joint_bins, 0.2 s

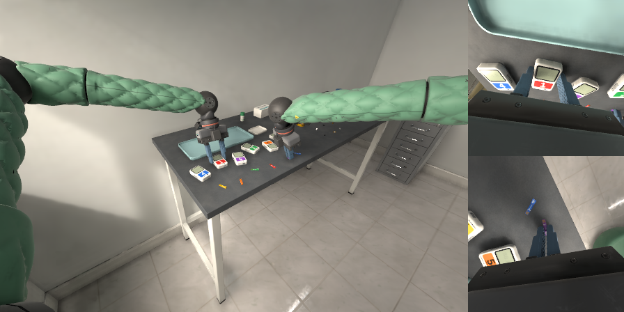R joints 107 19 -111 95 -92 86 -53, 817 9 15, 21 -27 -94, -79 -61 0, 5. L joints 118 54 -124 107 123 -73 90, 704 277 18, -23 -26 -94, 75 -66 1, 44. Torso joints 450. Camera 147 31 429, 79 26 -55, 31 -95 0

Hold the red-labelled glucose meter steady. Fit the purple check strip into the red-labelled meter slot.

130 129 131 132 128 127 120 0 128 128 128 128 128 128 128 91 128
